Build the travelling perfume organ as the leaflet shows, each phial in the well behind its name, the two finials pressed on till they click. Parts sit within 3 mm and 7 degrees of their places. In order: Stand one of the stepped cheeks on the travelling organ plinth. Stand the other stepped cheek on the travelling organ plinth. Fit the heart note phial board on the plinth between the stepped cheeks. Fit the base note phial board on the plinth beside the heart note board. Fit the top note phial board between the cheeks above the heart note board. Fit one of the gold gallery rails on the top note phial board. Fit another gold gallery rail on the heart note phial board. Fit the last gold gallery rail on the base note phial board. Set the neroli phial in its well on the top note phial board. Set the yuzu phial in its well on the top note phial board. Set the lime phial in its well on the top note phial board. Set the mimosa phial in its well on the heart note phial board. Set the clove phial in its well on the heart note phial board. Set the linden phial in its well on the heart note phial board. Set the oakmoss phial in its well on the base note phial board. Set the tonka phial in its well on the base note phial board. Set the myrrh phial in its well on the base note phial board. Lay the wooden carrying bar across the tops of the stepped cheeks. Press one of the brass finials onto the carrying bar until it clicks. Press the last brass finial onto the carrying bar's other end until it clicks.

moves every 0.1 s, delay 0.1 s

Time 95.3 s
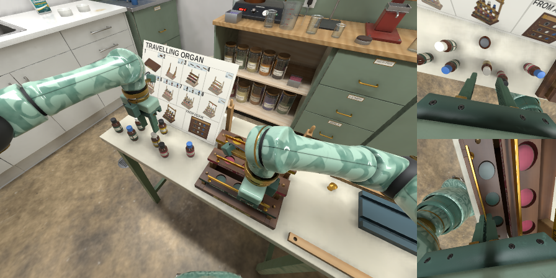C549 R527612295500600498550502587003e596574289 L449604355500600500587500451042e401549300 E500550

L501520502500501501500
L501522501
L501519500
R500498499 L500513500500500500460
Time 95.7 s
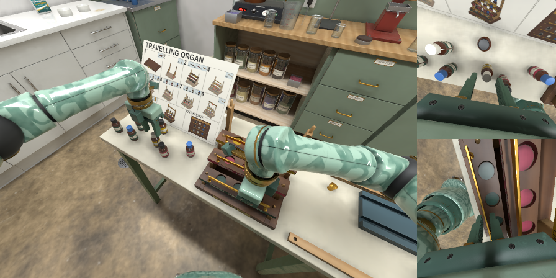C549 R527612295500600498550502587016e596574289 L449612355499600500587501450042e403553300 E500550

R500490499 L500506500500500500460
R502481500e500485508 L500501499500500500470
R507468500e505473511
R514458500500499499526e512463510
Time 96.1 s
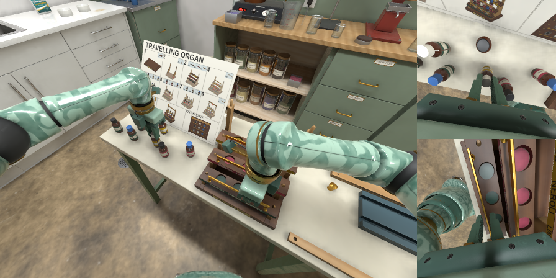C549 R527608296500600498550502587016e597570291 L449615356499600500587501450020e404555300 E500550

R527462501
R540474501499499499500
R551486501499499498500
R556494502e545493459 L501498499
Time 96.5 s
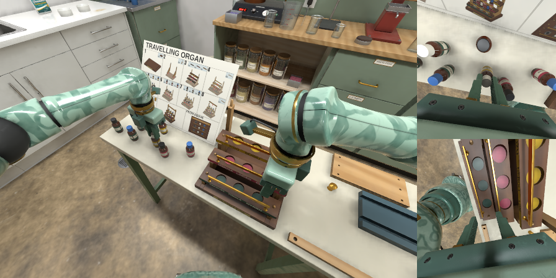C549 R538593296501600498549501587042e607557290 L449615356499600500587501450020e404555300 E500550

R557497504e542498453 L501491499500499500500
R558499505499499498500e536495452 L502481497
R558504508499498496500e528494456 L507467491500497500500
R555511510498497494500 L512456485500495500500
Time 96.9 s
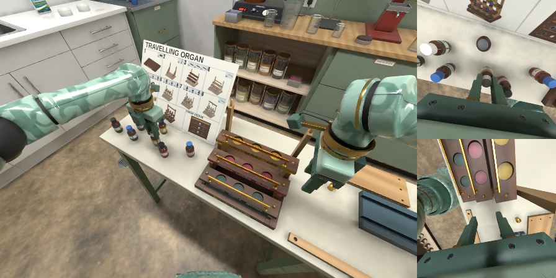C549 R562591297502600497548501588042e625554271 L450611355499600500587501451020e403553300 E500550

R548516510497495492500 L515451481500494500500
R540518509497494491500 L517450480499493499500
R528513506498496493500 L520451478499490499500
R517505503499498496500 L522452477500488500500
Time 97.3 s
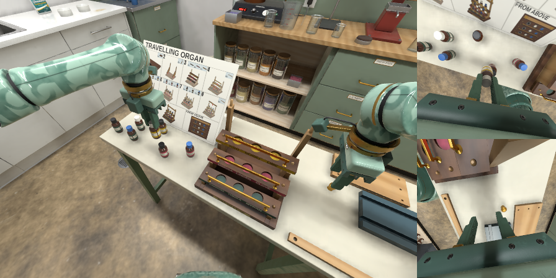C549 R582597301512599494542501591042e630553259 L456592348500600501591501459020e401541300 E500550

R509501501 L523453476500490500500
R504500500 L523454477499492500500
L522459479499495500500
L520466481499497500500
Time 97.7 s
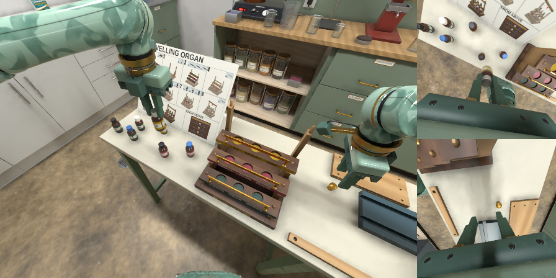C549 R587599302515599493540500592042e631553258 L465572338500600501596500473020e403525301 E500550

L515478485
L509488490
L504494495
L502497498
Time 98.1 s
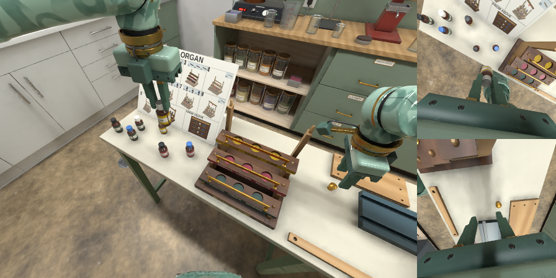C549 R587599302516599493540500592042e631553258 L472562331500600500597500475020e407516301 E500550

hold
hold
hold
B499497497
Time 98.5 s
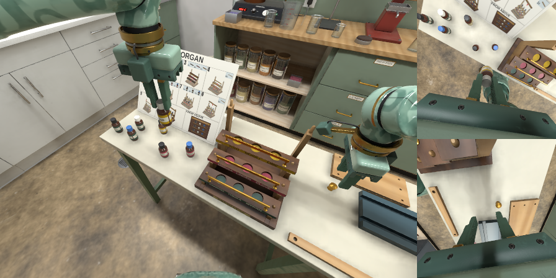C549 R587599302516599493540500592042e631553257 L472561331500600500597500475020e407516301 E500550

B498490488
B495479476
B492469464
B490461455
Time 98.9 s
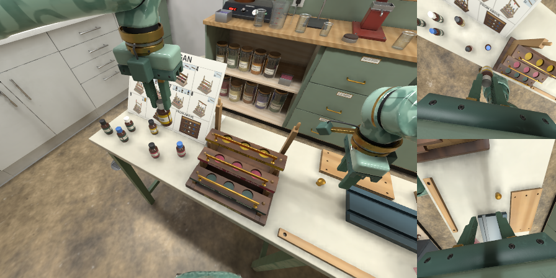C549 R588598302516598493540500591042e630553259 L473561331500600500597500475020e405516300 E500550

B489457450
B489457450
B490460453
B491465459
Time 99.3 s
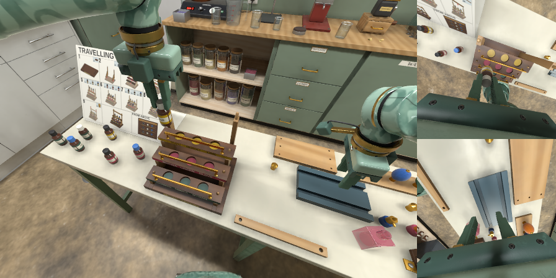C549 R587599302515599493540500592042e628553260 L472561331500600500597500475020e403516299 E500550

B493473468
B496483480
hold
hold
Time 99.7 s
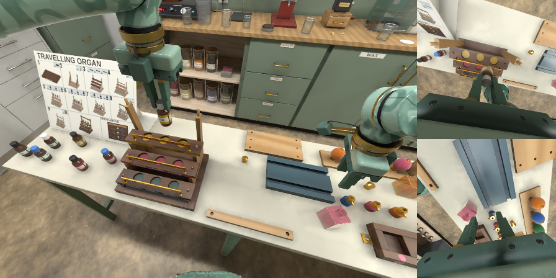C549 R587599302515599493540500592042e630553258 L472561331499600500597501475020e406516301 E500550

hold
hold
hold
hold
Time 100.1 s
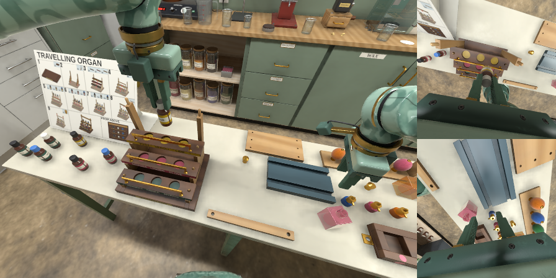C549 R587599302516599493540500592042e631553258 L472561331500600500597500475020e407516301 E500550

hold
R505497496 L498498500
R513494492 L496497501
R526495484 L491506504
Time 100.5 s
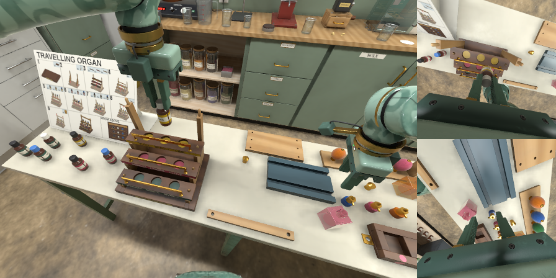C549 R588598302516599493540500592042e632552256 L472561331500600500597500475020e407516300 E500550

R537499477 L487518506
R543501474 L487526506500499500500
R545502473 L490526505
R546503473 L494519503
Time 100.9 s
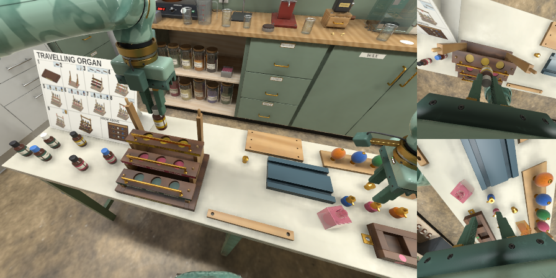C549 R605598292516599493540500591042e637539239 L467569334500600499597500476020e404521300 E500550

R546503473e494456458 L498511501
R546503473e491467462 L500505500
R546504473e490475467 L500502499
R546505474e490482471
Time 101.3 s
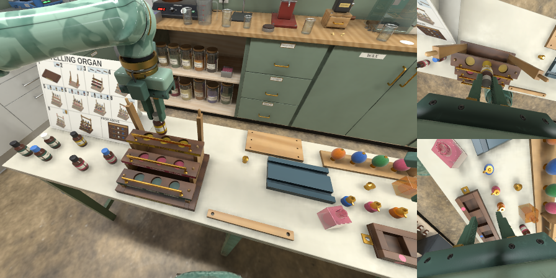C549 R625599280516599493540500591042e635520221 L466574335500600500597500476020e403525301 E500550

R546504474e491488475
R546504474e492492478 L500499500
R546504474e493495482
R546504474e494498485
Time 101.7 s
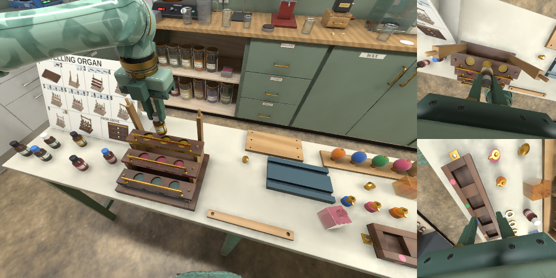C549 R645602268515599493541500591042e631514210 L466574335500600500597500476020e402525301 E500550

R546503473e496501487
R546502473e497503489
R546501473e499505492
R546501473e500507494
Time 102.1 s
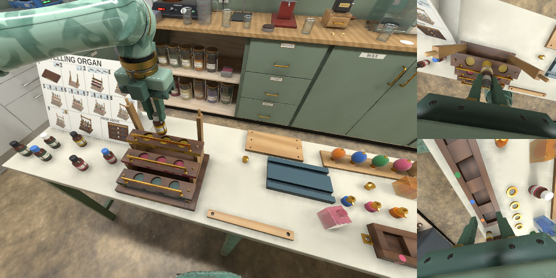C549 R665603256515599493541500591042e629514204 L466574335500600500597500476020e402525301 E500550

R546499473e501509496
R546499473
R544499474
R539501477
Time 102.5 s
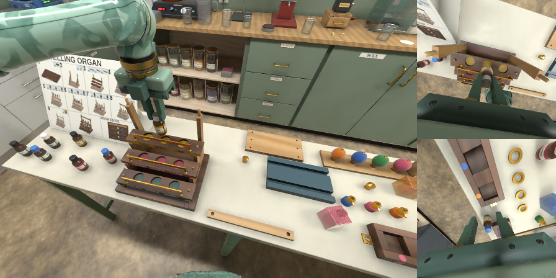C549 R685603244515599493541500591042e630518202 L466574335500600500597500476020e402525301 E500550

R532503482
R522504488
R512504494
R505503498
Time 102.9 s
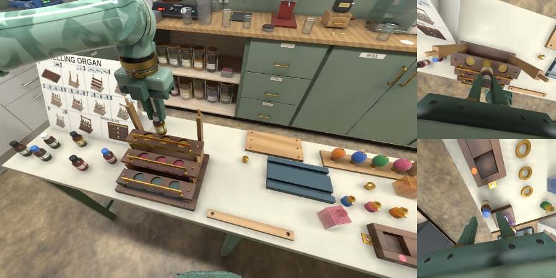C549 R697604237515599493541500591042e632523205 L466574335500600500597500476020e402525301 E500550

hold
R500500500
hold
hold
L500504501
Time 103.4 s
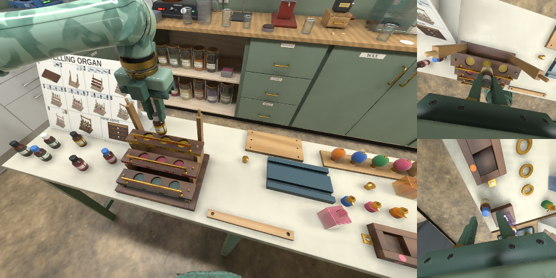C549 R698605237516599493540500591042e632524206 L466574335500600500597500476020e402525301 E500550

L500509501500500501500
L500514501
L500516500
L500514499
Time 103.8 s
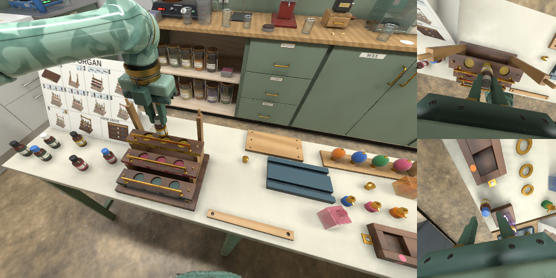C549 R698605237516599493540500591042e632524205 L466579335499600500597501476020e403527301 E500550

L500509499
L500505500
L500504500
L500504500
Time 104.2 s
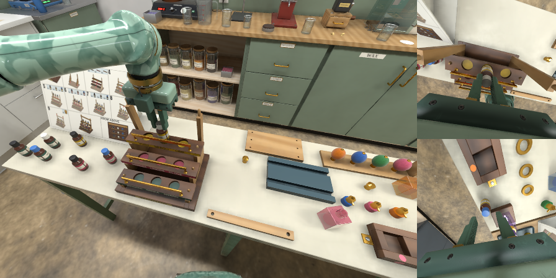C549 R698605237516599493540500591042e632524206 L466583335499600500597501476020e403530301 E500550

L500505499
L499505499
L499505500
hold
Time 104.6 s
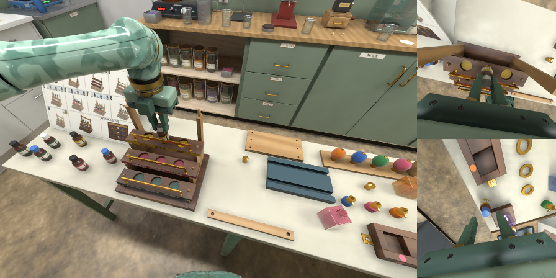C549 R698605237516599493540500591042e632524206 L466585335499600500597501476020e403531301 E500550

hold
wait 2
R501506498 L500500499500500500510
R502512497 L500500499500500500509
R503517497
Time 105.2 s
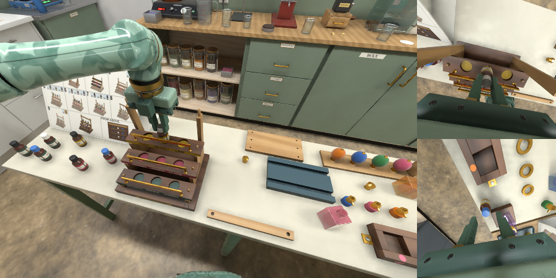C549 R698606237516599493540500591042e632524206 L466585335499600500597501476022e403532302 E500550

R503519497 L500500500
R502516498
R502510498500500500460 L500498500
R501505499500500500460 L500491500
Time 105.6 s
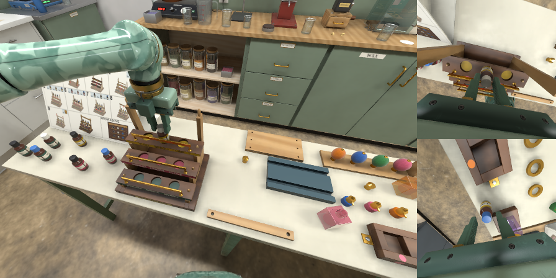C549 R699613235515599493540500591042e634528208 L466586335499600500597501476029e403532301 E500550

R500501499500500499467 L498485500500500500513
L490483500
L480484500
L465490501e475502485
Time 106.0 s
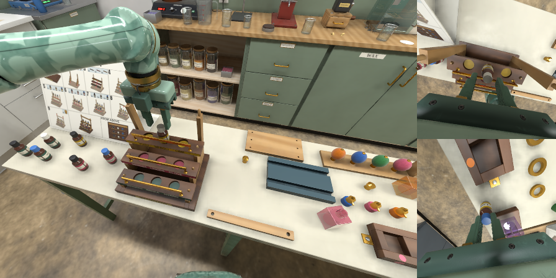C549 R699615235516598493540500591020e634528208 L464581335499600500597501476042e402529301 E500550

L452497502
R500500500 L447506505
R500499500 L447511508500500500500
R500492500 L449515510
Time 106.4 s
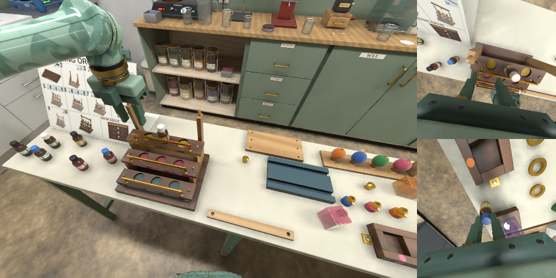C549 R700615235516598493540500591020e634528209 L449578336499600500597501476042e389531293 E500550

R498484501 L450517511500500500500
R489477504500503500500 L449519512
R480474510500507501500 L449520513
R468479516500511501500 L450519514
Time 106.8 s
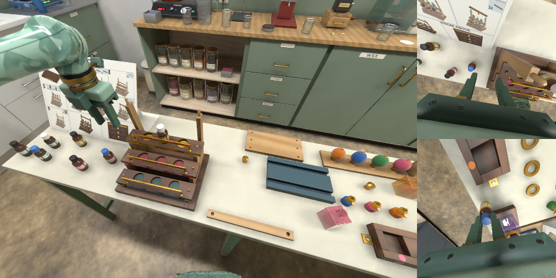C549 R698609236516598493542500591020e632525206 L424586342500600499597500476042e380537285 E500550

R458488521500514501500e492479493 L451519514
R453494524500516501500e494482498 L451518514
R452497525500517501500e496484503 L450516514
R452498526500517501500e498486507 L449514515501500500500
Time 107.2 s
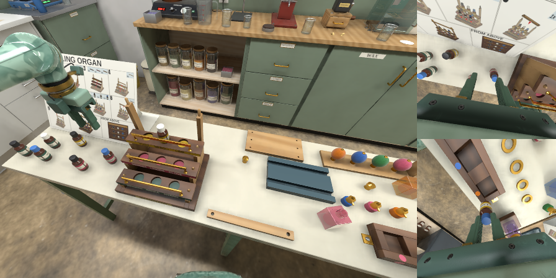C549 R681602245514598490559500581020e630516204 L403595348500600499597500476042e377541281 E500550

R452497526500517501500e500489510 L450512516
R453496526500518501500 L456511514
R453495527500518501500 L464510512
R453494527500518501500 L477510508
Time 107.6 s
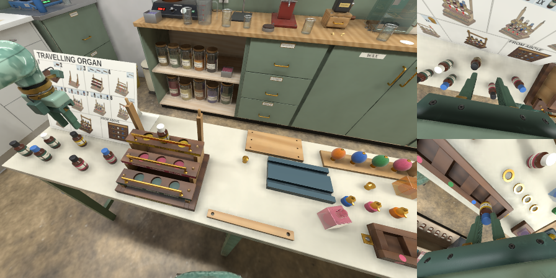C549 R661601257512598486577500563020e629510208 L381600354501600499597499476042e379544282 E500550

R453493527500518501500 L489508505
R453493527500518501500 L496504502
R454494527500518501500e506504520 L499501501
R454494527500518501500e507508521
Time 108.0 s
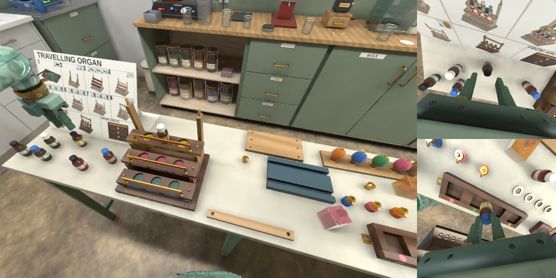C549 R641598269508598484591500541020e630508216 L374604357500600500597500476042e381546285 E500550

R453494527501518501500e507511524 L501500500
R453494527500518501500
R453495526500518501500
R453496526500518500500
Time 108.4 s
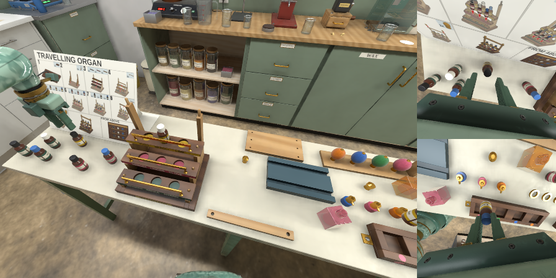C549 R622596281503598483599500515020e634512226 L374604357500600500597500476042e381546285 E500550

R454496525500517500500e510553529
R462496520500515501500e508580523
R472496516501512501500e499588521
R475496516501509500500
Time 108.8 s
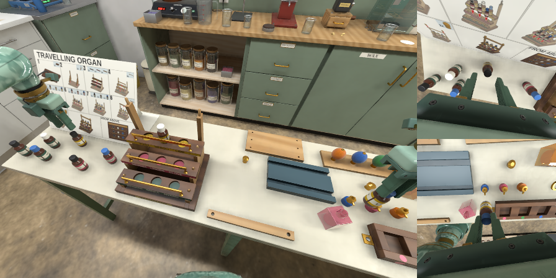C549 R603594291498598481600500491020e637534237 L375604357500600500597500476042e381546284 E500550

R474496516501507500500
R470494518501506500500
R472493515500506500500e490507531
R481494510e494500521
